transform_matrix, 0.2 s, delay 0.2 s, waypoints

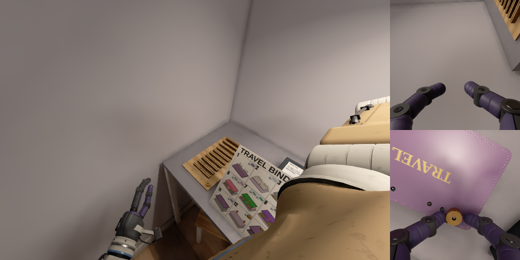R -88 -726 65, 0 0 -100, 80 60 0, 22, tips 0 -20 146, 0 19 146. L 369 -108 229, 66 -75 0, 0 0 -100, 24, tips 0 20 146, 0 -20 146. Base. Head -40 39. Camera 77 -59 671, 59 -50 -63, -65 -76 0
right matrix: -0.601 0.799 0.002 -0.088 0.799 0.601 -0.001 -0.726 -0.002 0.001 -1.000 0.065; gripper: 0.022; thumb: 0.000 -0.020 0.146; index: 0.000 0.019 0.146
left matrix: -0.748 0.000 0.664 0.369 -0.664 0.003 -0.748 -0.108 -0.002 -1.000 -0.002 0.229; gripper: 0.024; thumb: 0.000 0.020 0.146; index: 0.000 -0.020 0.146
base: 0.000 0.000 0.000
head: -0.701 0.681

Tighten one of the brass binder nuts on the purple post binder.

right matrix: -1.000 -0.020 0.000 -0.088 -0.020 1.000 0.004 -0.726 0.000 0.004 -1.000 0.065; gripper: 0.023; index: 0.000 0.020 0.146
left matrix: -0.748 0.009 0.664 0.369 -0.664 0.004 -0.748 -0.109 -0.009 -1.000 0.003 0.229
head: -0.699 0.681
